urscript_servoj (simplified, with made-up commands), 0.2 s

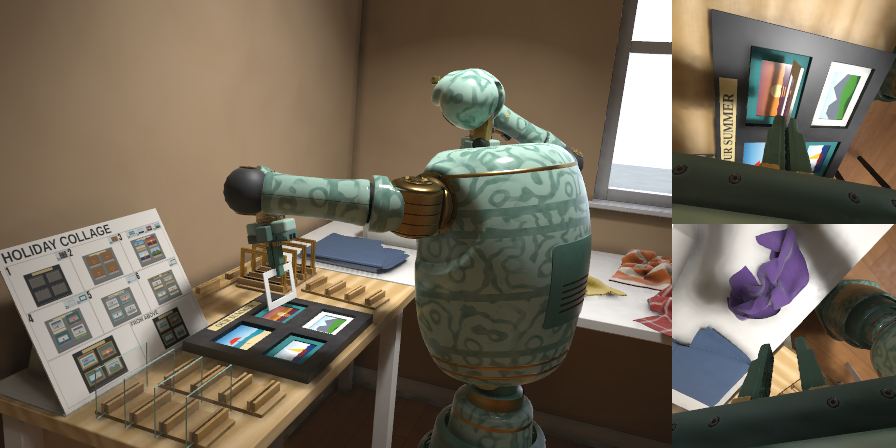R joints 104 84 -55 129 -137 163 -94, 321 -370 306, -1 1 -100, -96 29 1, 26. L joints 106 46 -101 99 -110 108 -56, 473 229 119, -25 -3 -97, -93 -28 24, 2. Torso joints 252. Base. Camera -608 1219 605, 65 -72 -24, -73 -68 6
right: servoj([1.8085, 1.4680, -0.9627, 2.2505, -2.3871, 2.8380, -1.6486])
right: rq_move(195)
left: servoj([1.8426, 0.8030, -1.7598, 1.7316, -1.9276, 1.8828, -0.9772])
left: rq_move(251)
set_torso([0.252])
set_base([0.000, 0.000, 0.0000])

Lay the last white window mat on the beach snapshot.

right: servoj([1.8096, 1.4674, -0.9638, 2.2514, -2.3893, 2.8398, -1.6494])
left: servoj([1.8645, 0.9389, -1.8185, 1.7538, -1.9137, 1.9402, -1.1155])
left: rq_move(255)
set_base([0.000, 0.000, 0.0004])
